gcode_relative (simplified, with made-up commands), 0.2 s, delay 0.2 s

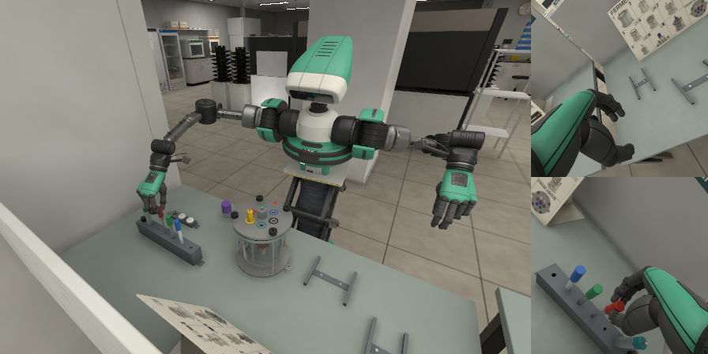R 591 -395 174, 1 -1 -100, 98 18 1, 10, tips 15 33 124, 23 58 125, 6 58 125, -10 41 57, -22 41 52. L 340 441 263, 0 -1 -100, -100 -1 0, 46, tips 15 -16 124, 24 -77 125, 6 -77 125, -10 -40 66, -22 -39 60. Base. Camera 1019 253 703, -76 -40 -51, -46 89 -1

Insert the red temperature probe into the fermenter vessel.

T1 G91 G1 X-7.4 Y9.2 Z23.8 A0.0 B-0.1 C-2.2 S0.0
T2 G91 G1 X0.0 Y0.0 Z0.0 A0.0 B0.0 C0.0 S45.8
